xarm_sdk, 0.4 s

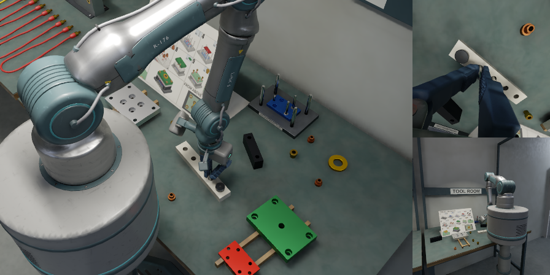R 351 -72 51, 0 0 -100, -25 97 0, 6. Base. Camera -175 -593 1156, 43 44 -79, 71 -70 0
arm.set_servo_cartesian([350.8, -71.6, 51.0, 179.9, 0.1, -165.2])
arm.set_gripper_position(58)
base.move(0.0, 0.0, 0.0)

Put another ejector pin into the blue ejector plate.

arm.set_servo_cartesian([351.1, -71.1, 72.2, 179.9, 0.2, -165.2])
arm.set_gripper_position(0)
base.move(0.0, -0.1, 0.0)
